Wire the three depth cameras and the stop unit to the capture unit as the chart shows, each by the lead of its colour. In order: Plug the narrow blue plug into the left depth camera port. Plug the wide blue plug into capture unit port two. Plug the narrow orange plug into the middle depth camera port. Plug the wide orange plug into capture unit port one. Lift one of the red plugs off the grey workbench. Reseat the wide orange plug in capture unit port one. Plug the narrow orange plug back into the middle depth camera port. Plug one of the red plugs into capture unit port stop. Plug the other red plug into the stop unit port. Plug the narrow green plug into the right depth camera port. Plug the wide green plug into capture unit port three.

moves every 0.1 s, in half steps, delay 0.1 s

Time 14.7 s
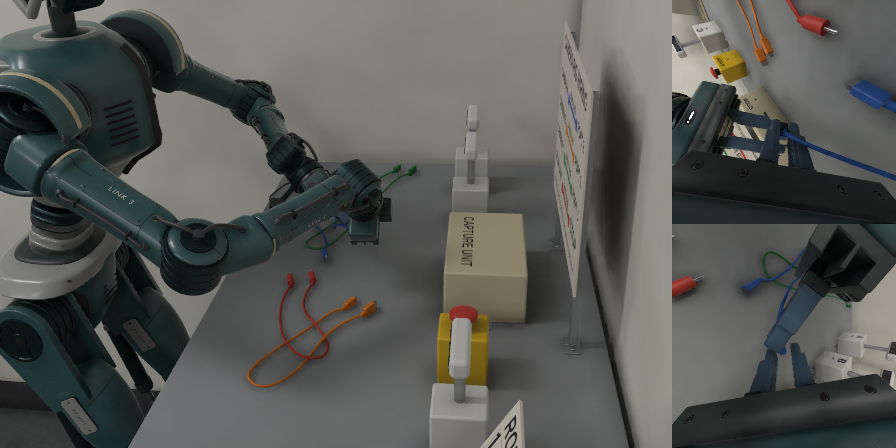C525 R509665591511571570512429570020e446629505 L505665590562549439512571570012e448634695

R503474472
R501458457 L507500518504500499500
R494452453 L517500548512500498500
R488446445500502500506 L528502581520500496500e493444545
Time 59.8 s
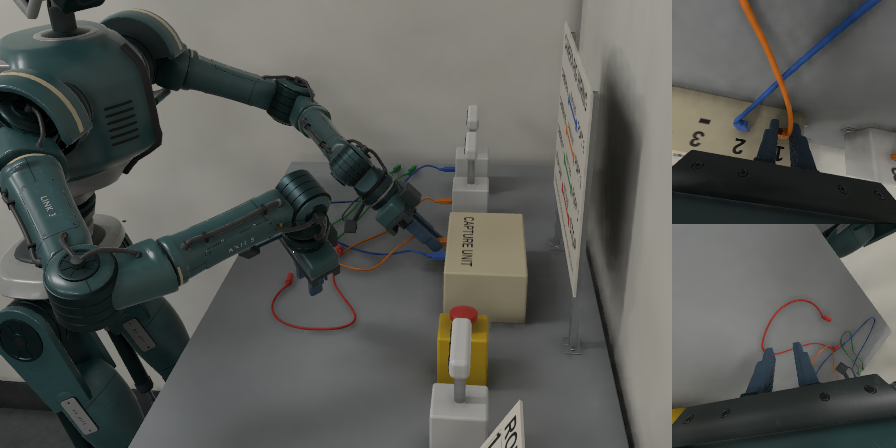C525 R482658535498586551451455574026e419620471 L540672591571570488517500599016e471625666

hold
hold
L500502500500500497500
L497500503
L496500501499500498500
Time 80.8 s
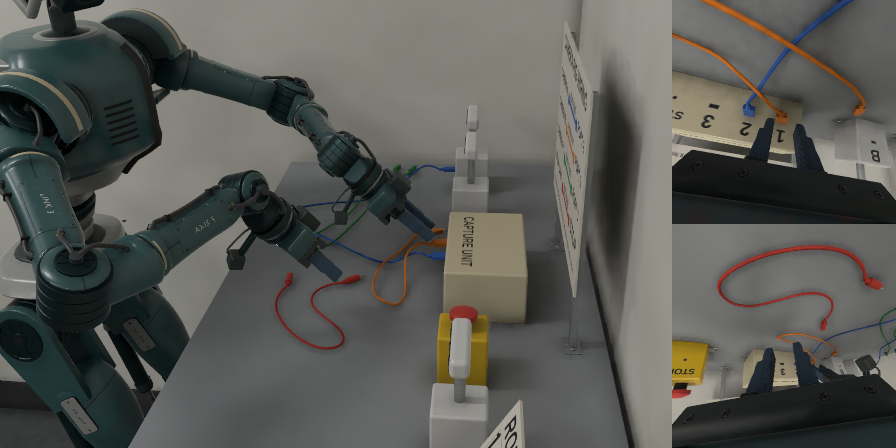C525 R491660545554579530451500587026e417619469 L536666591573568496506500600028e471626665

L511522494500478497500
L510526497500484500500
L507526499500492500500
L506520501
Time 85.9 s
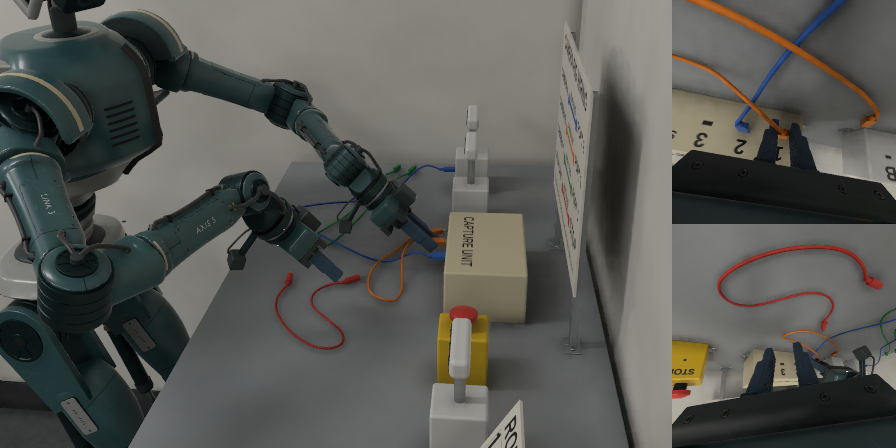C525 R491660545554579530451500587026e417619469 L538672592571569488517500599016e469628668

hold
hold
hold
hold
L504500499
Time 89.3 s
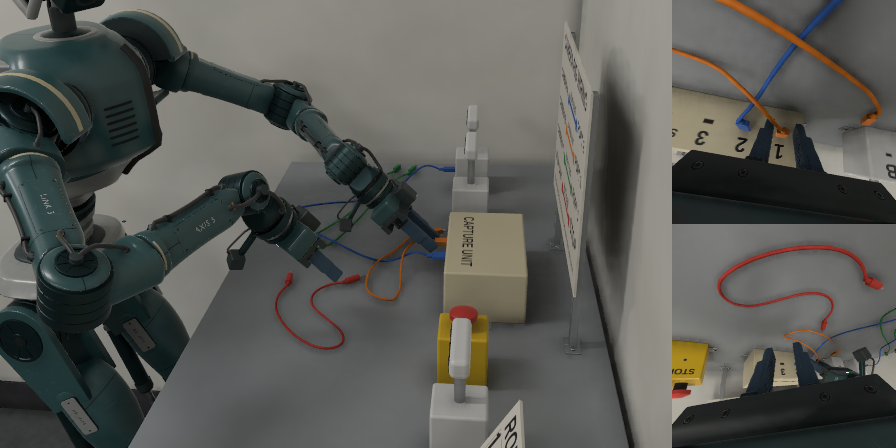C525 R491660545554579530451500587026e417619469 L537670591571569488517500599027e469628668

L486464577500470510503e497478537
L509480599500460513500e495478535
L527498605499456514500e495486528
L533524600499460514496
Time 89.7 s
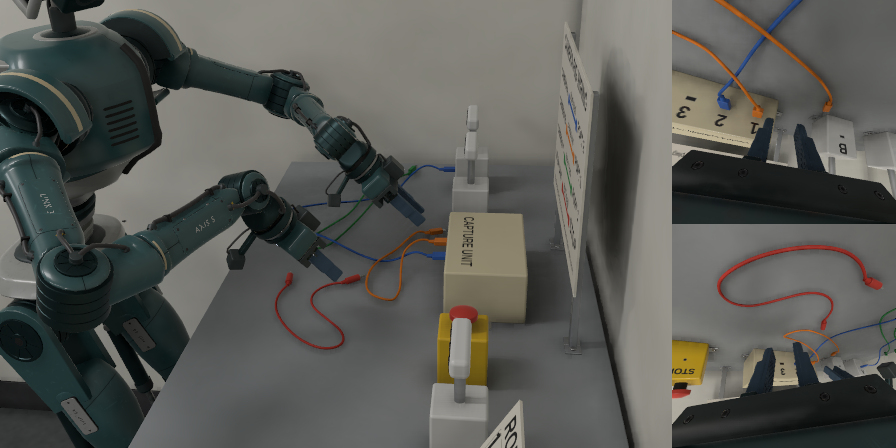C525 R491660545554579530451500587026e417619469 L533663605568573500500500600030e468624675

L528544584499466511500
L515554550501480507500
L504550517500492503500
L500532500
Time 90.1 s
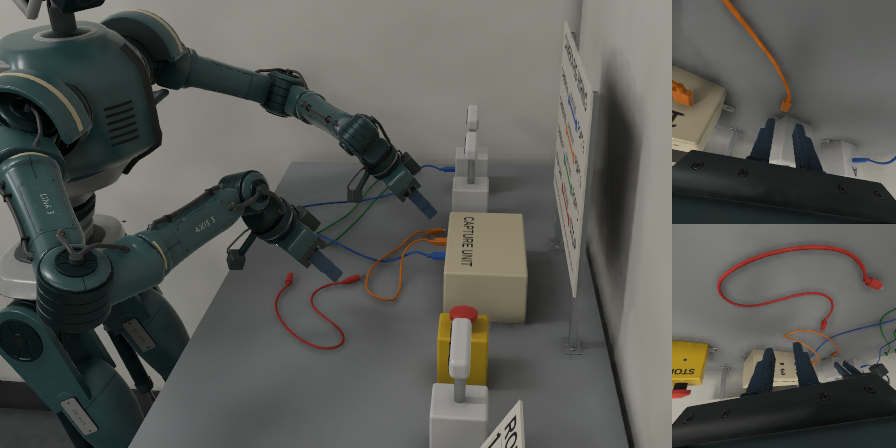C525 R491660545554579530451500587026e417619469 L539671622560579515476500597026e466625678

hold
hold
hold
L500502500
L502506499
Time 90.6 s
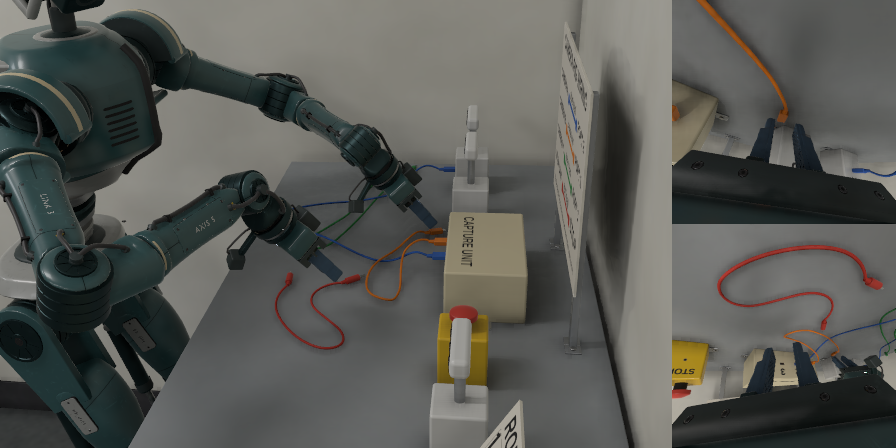C525 R491660545554579530451500587026e417619469 L539675622560579515475501597026e466627678

L502510499
L503512497501502502500
L503512497
L503512497
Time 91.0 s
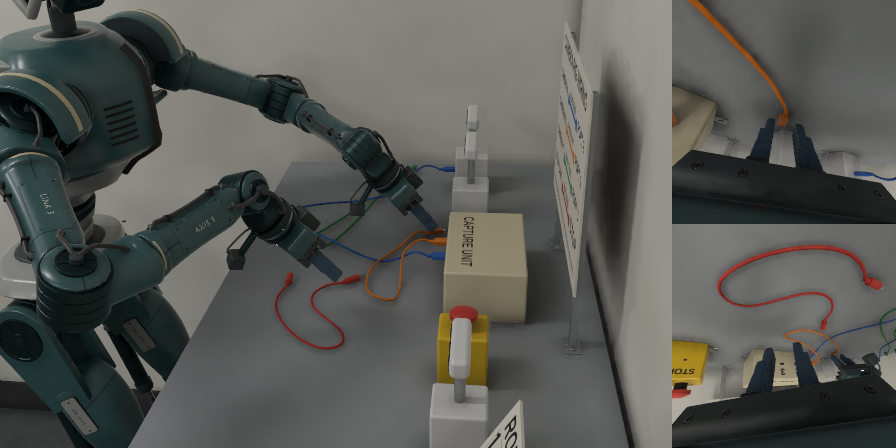C525 R491660545554579530451500587026e417619469 L539677622560579515476500597026e466628677

L500512497
L502512499500502500500
L506510501
L510506502
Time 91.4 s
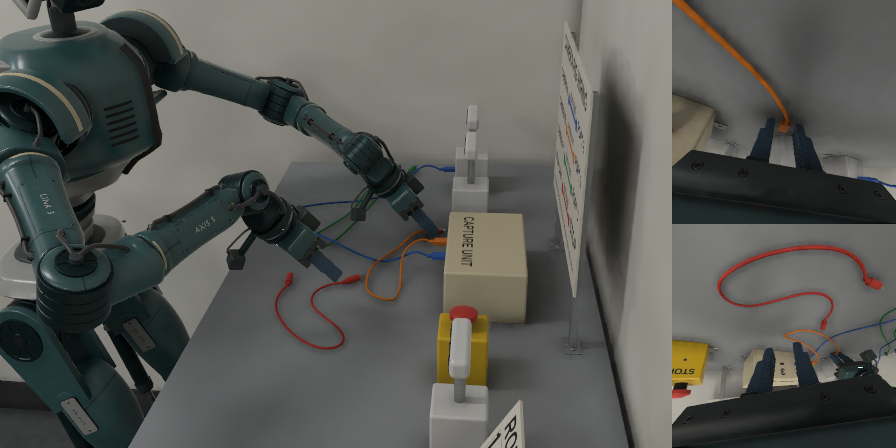C525 R491660545554579530451500587026e417619469 L540679621560579514477500597026e466629676

L510504502
L511504504
L512506505
L500500500
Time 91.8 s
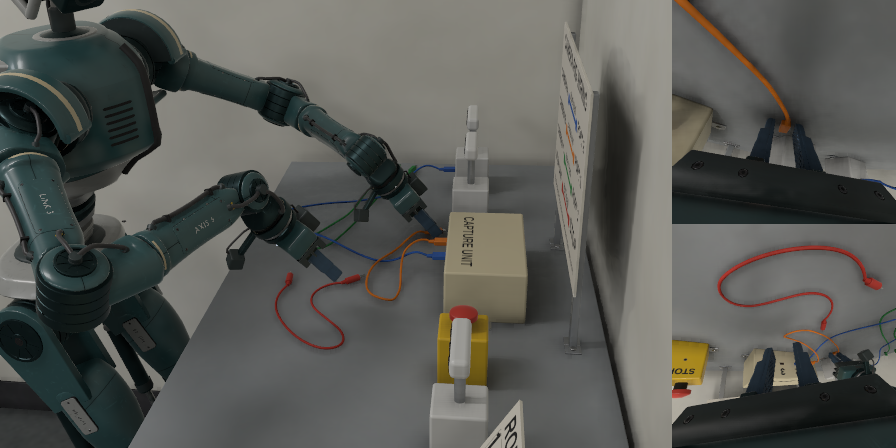C525 R491660545554579530451500587026e417619469 L541680622560579514477500597026e466629675

hold
hold
hold
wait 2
L498500501500500500474
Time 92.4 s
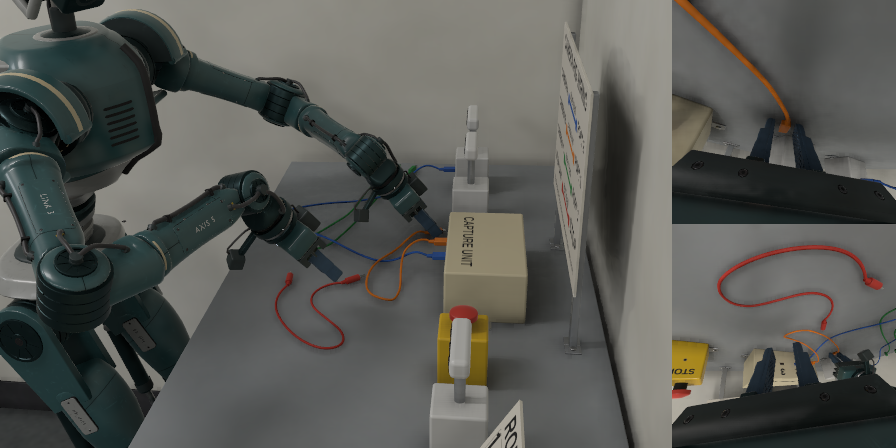C525 R491660545554579530451500587026e417619469 L541680622560579514477500597026e466629675

hold
hold
hold
L501500502
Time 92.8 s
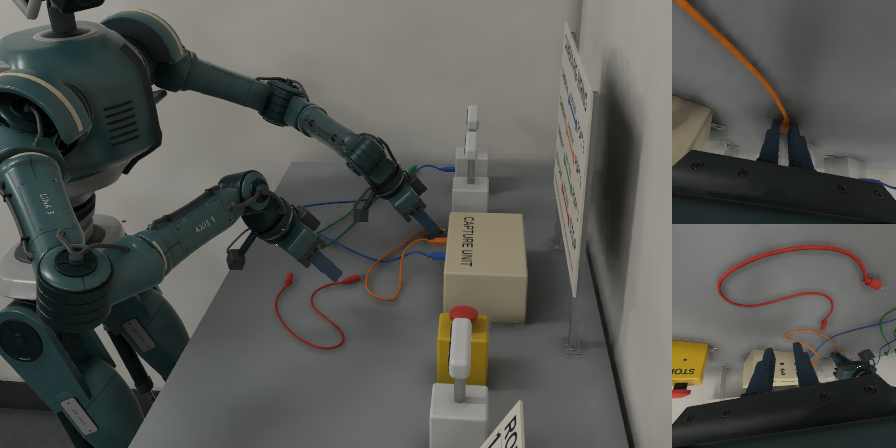C525 R491660545554579530451500587026e417619469 L541680622560579514477500597012e466629676

hold
hold
hold
L498468501
L496438508500506500500
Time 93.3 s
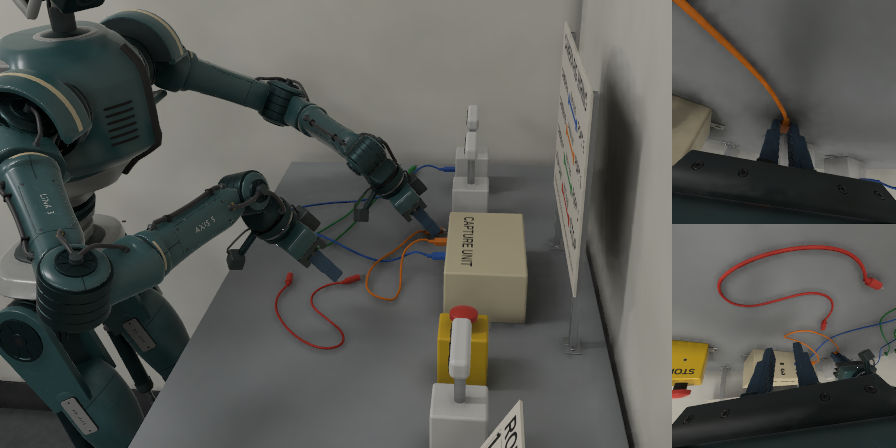C525 R491660545554579530451500587026e417619469 L541679622560579514477500597012e466629676

L483430532500524500500
L470446558500542500500
L480476566500552500500
L501506554500550500500
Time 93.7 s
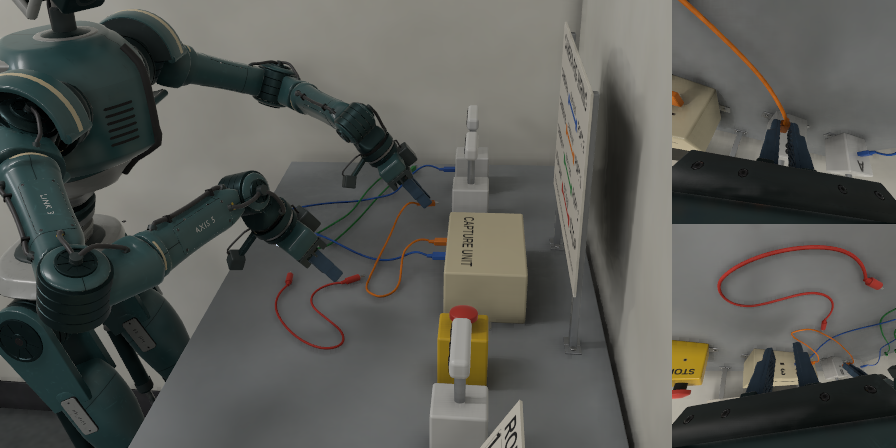C525 R491660545554579530451500587026e417619469 L537666630562579502498500600012e462623688

L523526525500530500500
L533530502
L522522492500502500500
L509508498
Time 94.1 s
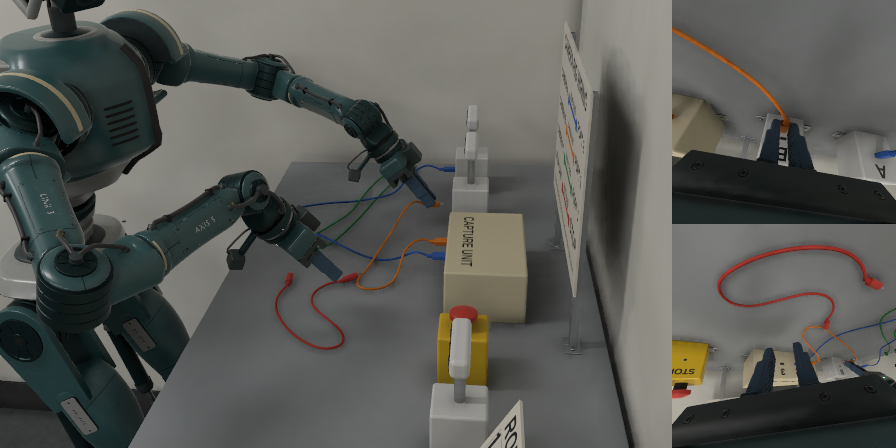C525 R491660545554579530451500587026e417619469 L541671635561579490516500599012e457621695

hold
hold
hold
hold
L504496502
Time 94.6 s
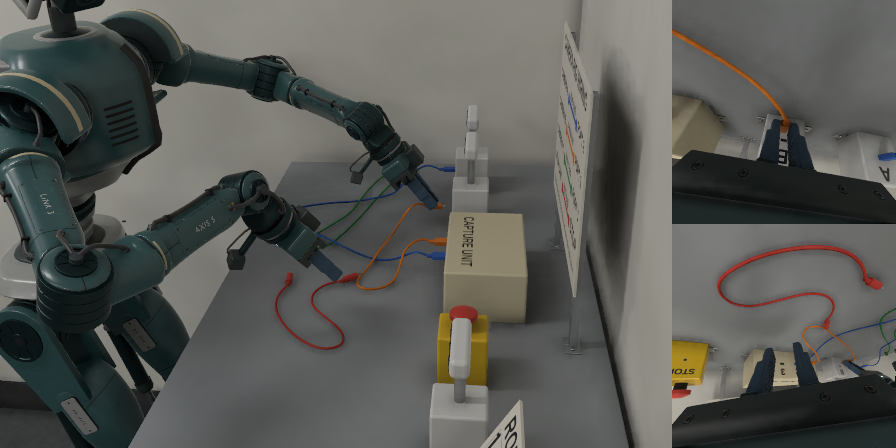C525 R491660545554579530451500587026e417619469 L542672634561579490516500599012e458621695

L508494504
L509494505
L508494504
L508494504
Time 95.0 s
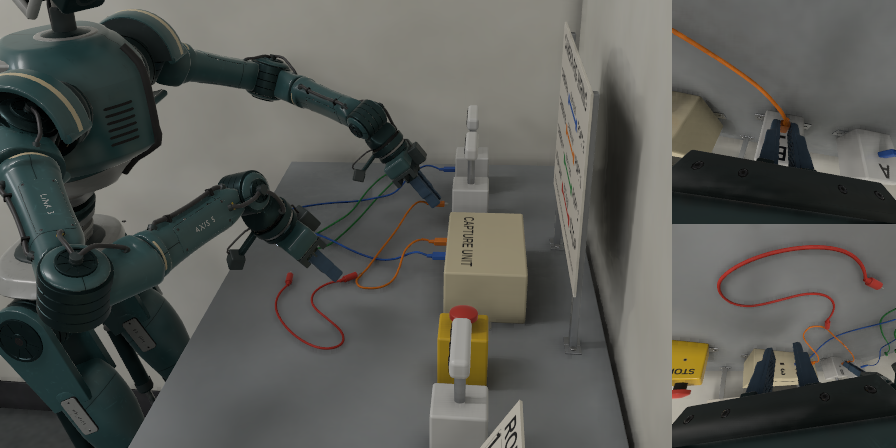C525 R491660545554579530451500587026e417619469 L544671635561579490516500599012e458621694

L510494502e506490498
L511498501
L512498498498500501500
L512502498
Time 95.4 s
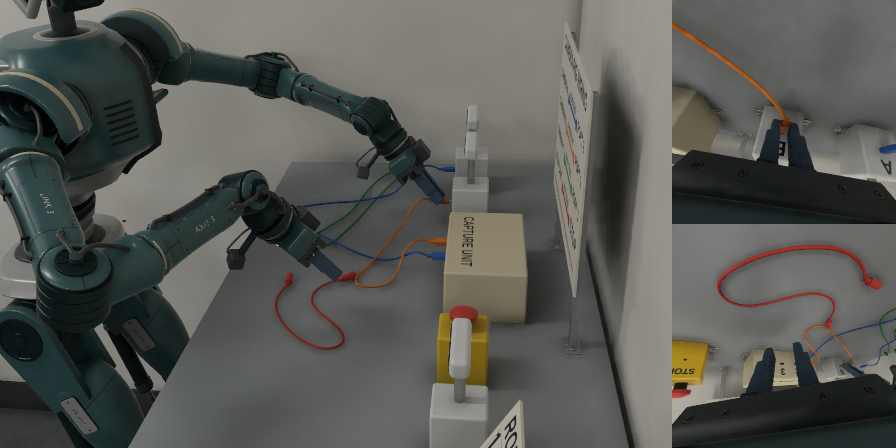C525 R491660545554579530451500587026e417619469 L546670635561579490516500599012e459619694

L513502497
L514502498
L519502497502500499500
L522502498
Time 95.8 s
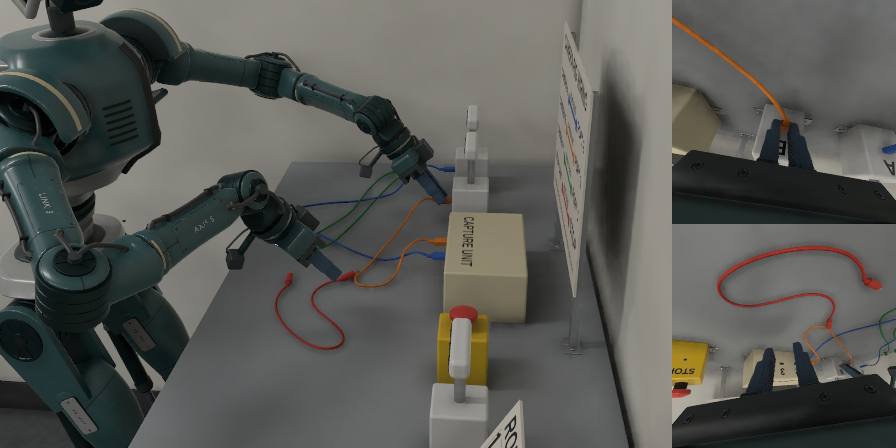C525 R491660545554579530451500587026e417619469 L547669635560579490517501599012e460619693

L522502498
L503502500499500498500
hold
hold
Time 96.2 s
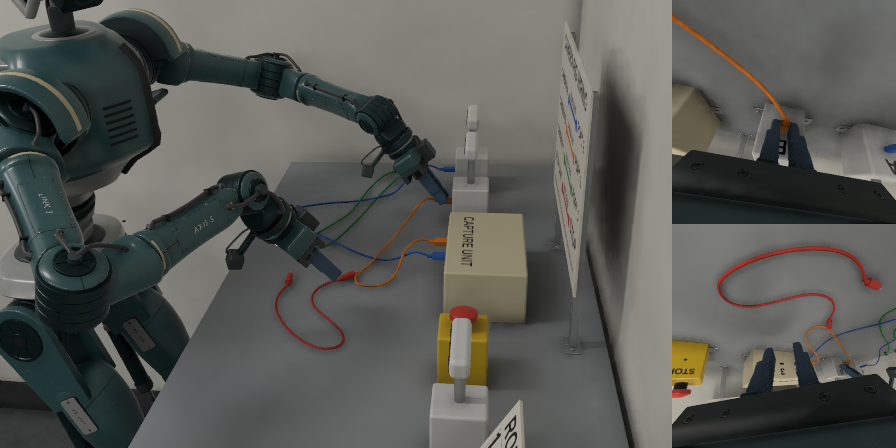C525 R491660545554579530451500587026e416619469 L547669635560580490516500599012e460620692

hold
hold
hold
L498502501
L496502501
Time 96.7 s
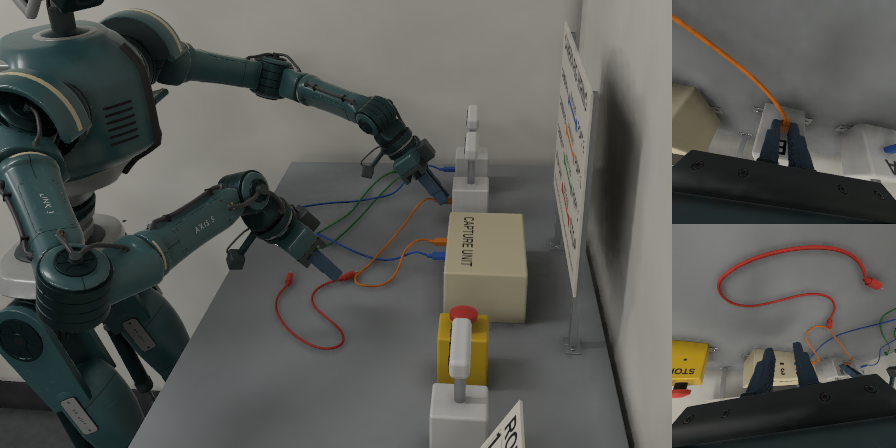C525 R491660545554579530451500587026e417619469 L547669635560579490516500599012e460620692

hold
hold
L500500500500500500500
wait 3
L498500501500500500514
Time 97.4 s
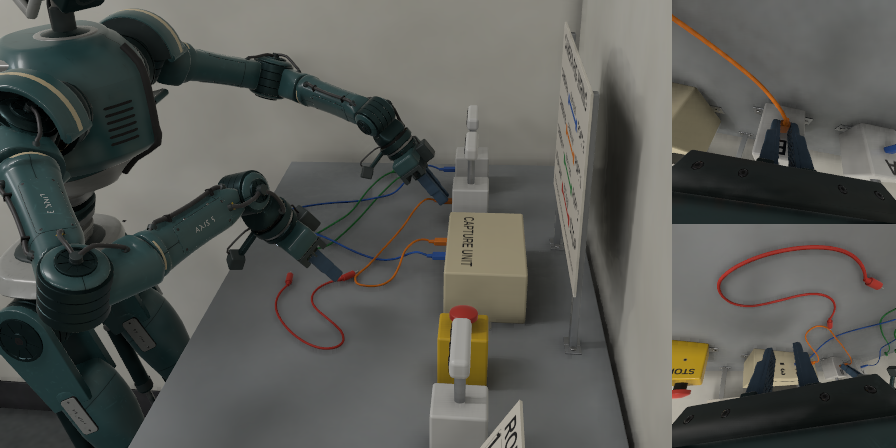C525 R491660545554579530451500587026e417619469 L547669635561579490516500599012e460620693

L498500501500500500511
hold
hold
R501500502 L499498498
R505504527 L481480503
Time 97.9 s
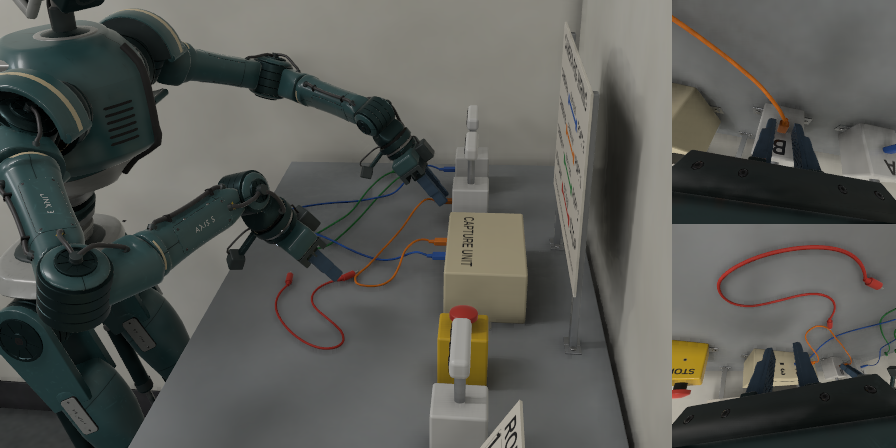C525 R491660545554579530451500587026e417619469 L547670635561579490516500599023e460620693

R509508560 L460456508
R512510589 L435440512
R516512604 L418438514501500502503
R517528602 L405444517
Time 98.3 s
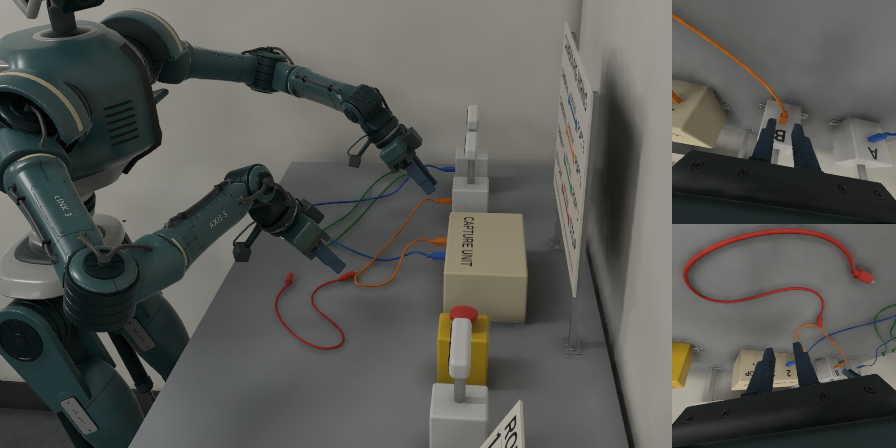C525 R493662556554579530451500587026e425624476 L539662637561579490516500599023e456617699

R514546592e547538573 L399454516
R509556560502500499500e522532549 L411466514498500501500
R502556524 L431476511
R501540502 L461488506
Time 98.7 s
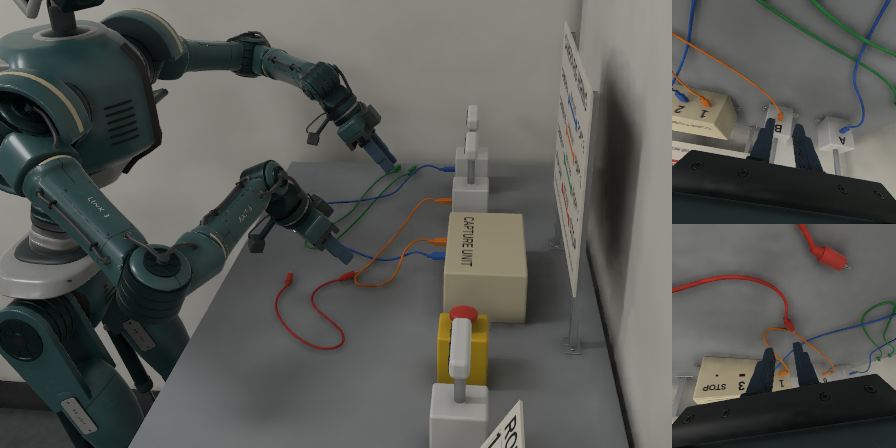C525 R496670574554579530451500587026e435631491 L520652640561579490516500599026e446611709

R500518497 L486496502
hold
hold
R500500500500500500493
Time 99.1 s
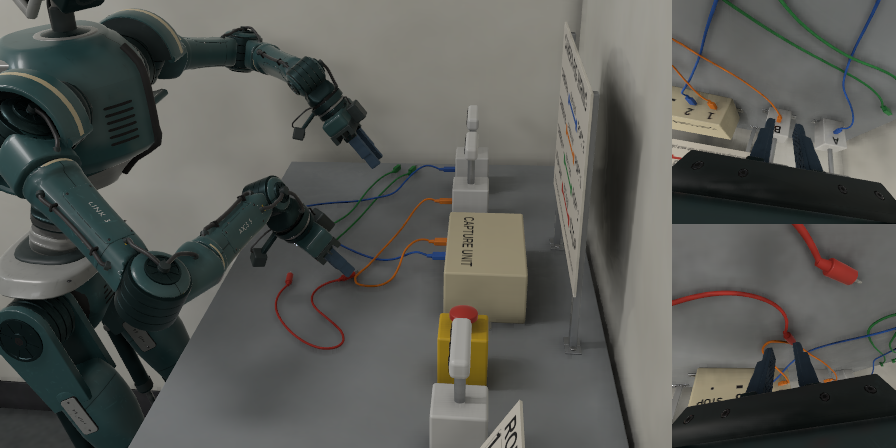C525 R496676574554579530451500587026e434634491 L515650641560579490516500599026e443609711

R496502501500494500500
R493506504500488500500
R491508502500484500500
R493510504498482501500
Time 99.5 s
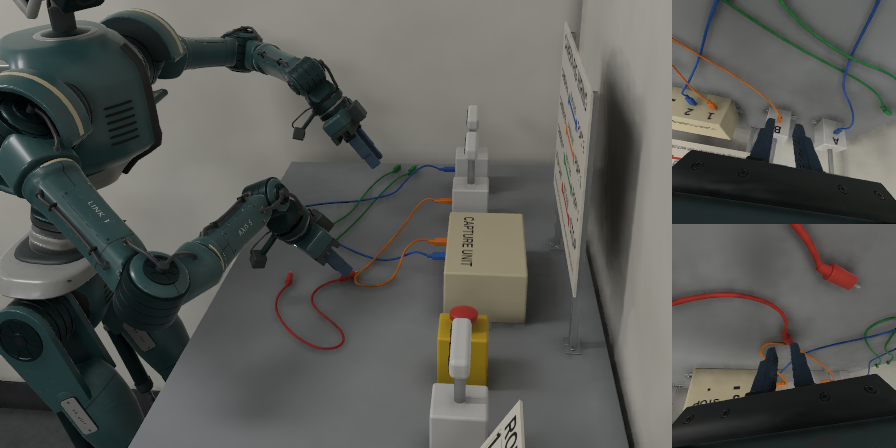C525 R495676575553579532448500585019e433634490 L515650641560579490516500599026e443609711

R491508505498482501500
R491508505500484500500
R493508504500486500500
R500508503
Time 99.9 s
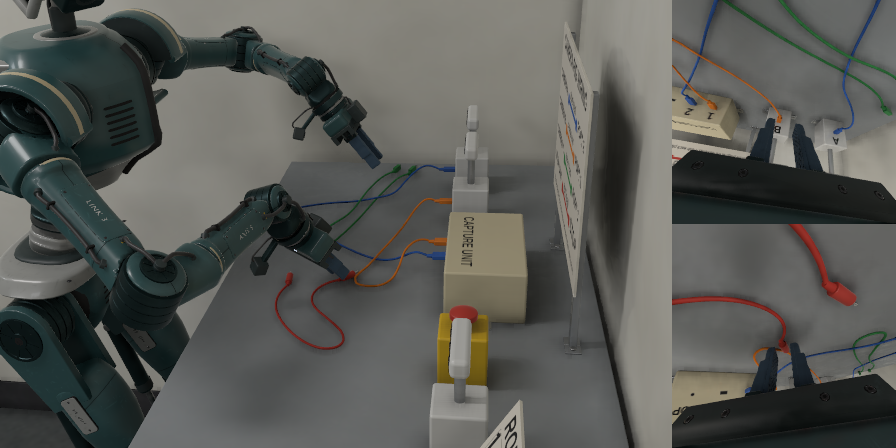C525 R494678576548579538438500578019e433632489 L515650641560579490516500599026e444609711

R505506506500496500500
R508506506
R508506504
R508506504
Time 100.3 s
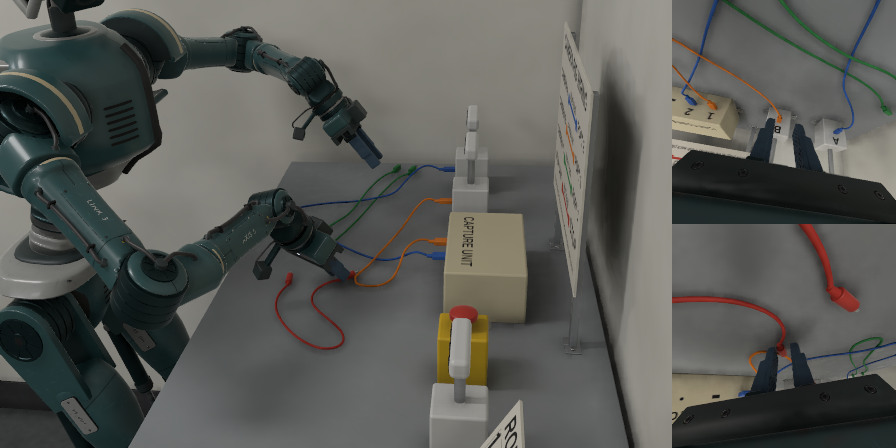C525 R494679577546579540434500575019e433632489 L515650641560579490516500599026e444609711

R509506505
R509506505
R509506505
R509506505
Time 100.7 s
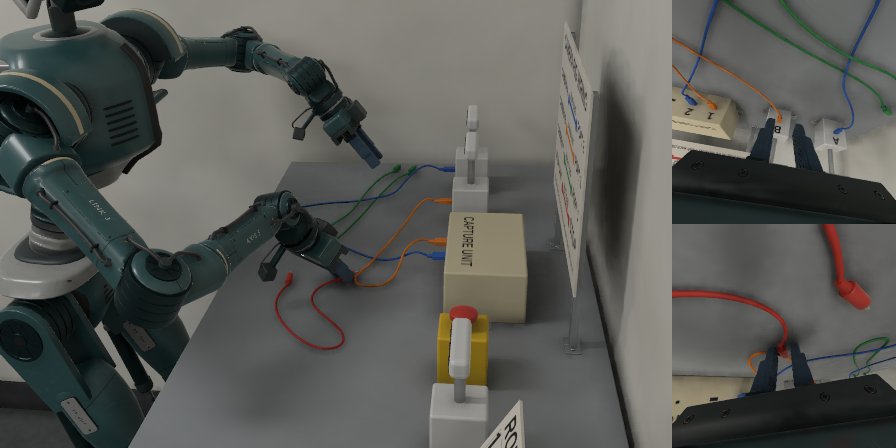C525 R496681577546579540434500575019e434633491 L515650641560579490516500599026e444609711

R509506505
R500500500
hold
hold
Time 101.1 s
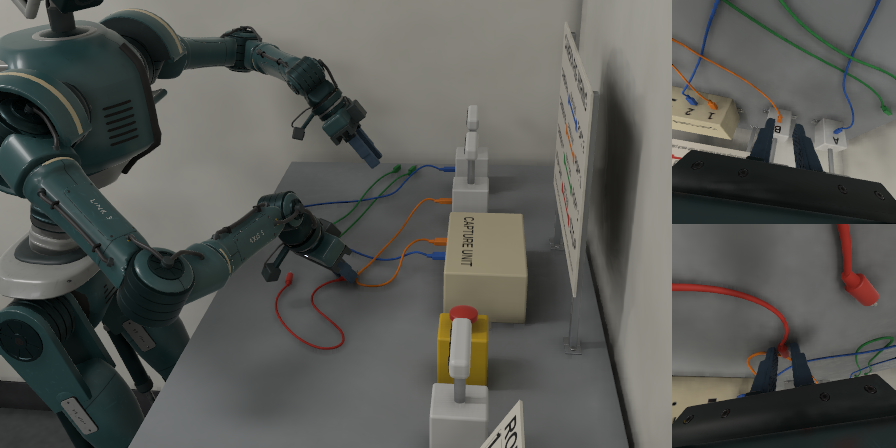C525 R497681578546579540434500575019e435633492 L515650641560579490516500599026e443609711

hold
hold
hold
R500500500500500500481
hold
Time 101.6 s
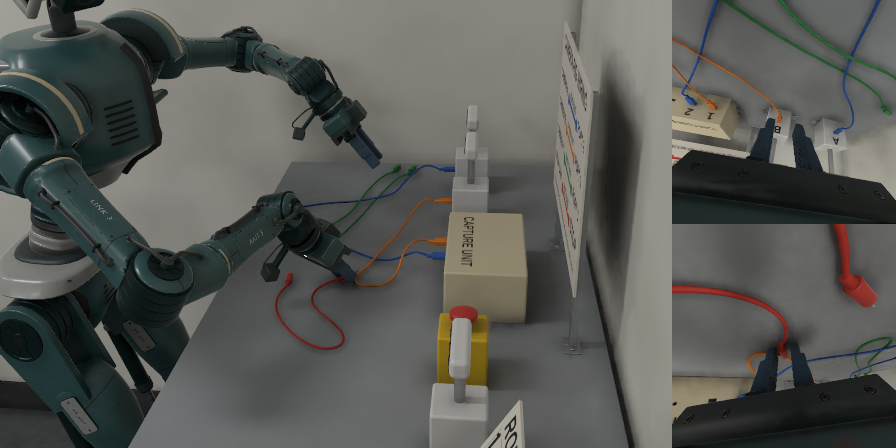C525 R497681578546579540434500575019e434633491 L515650641560579490516500599026e444609711

hold
hold
hold
hold
R490470491
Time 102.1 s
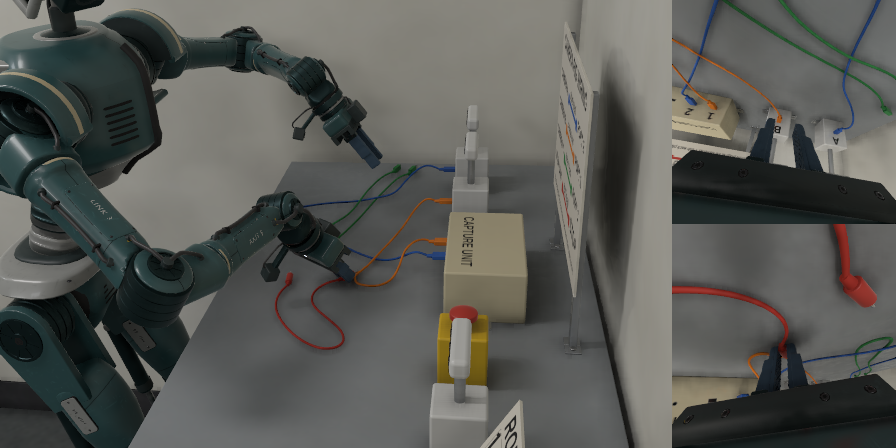C525 R497681578546579540434500575010e434633491 L515650641560579490516500599026e444609711

R486440480500504500500
R507428471500522500500
R535438463500542500500
R552458449500558500500
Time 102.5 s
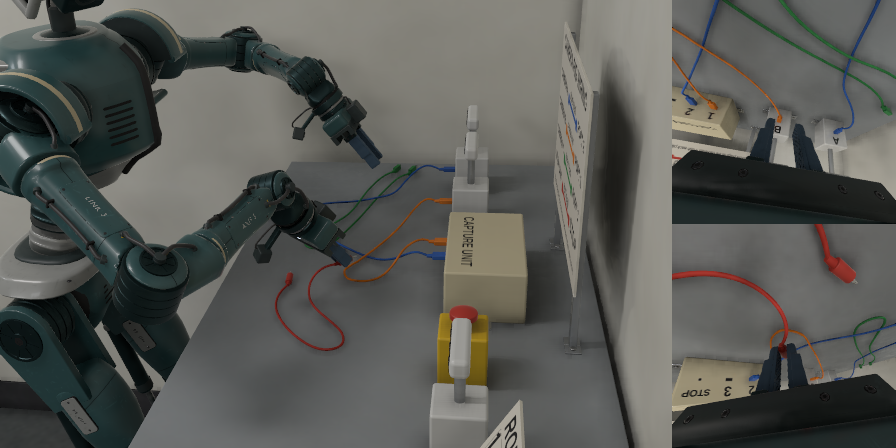C525 R497670573550579535442500582010e434630488 L515650641560579490516500599026e444609711

R559478436502568499500e514500517
R559488430502574499500e516502523
R562492433502572499500e521504532
R571510444500562500500e526508544
